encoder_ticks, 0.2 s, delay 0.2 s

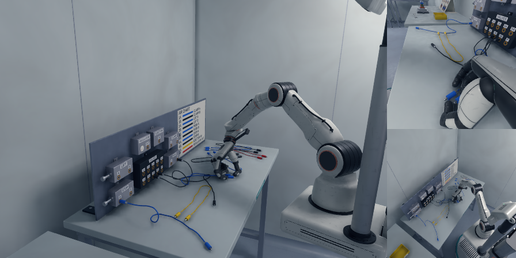R joints 22 52 77 -114 -103 113, 555 -74 850, -48 14 -86, 29 96 0, 24, tips 24 34 155, 24 99 156, 9 62 105, -14 57 94, -30 55 85. Torso joints 517. Base. Camera -178 1092 1471, 62 -74 -26, -77 -64 1
2300,2637,2928,755,876,3338,24,24,34,155,24,99,156,9,62,105,-14,57,94,-30,55,85,517,0,0,2048

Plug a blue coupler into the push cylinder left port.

2301,2640,2928,753,881,3334,14,24,41,154,24,91,157,9,62,105,-14,57,93,-30,56,84,516,0,0,2048
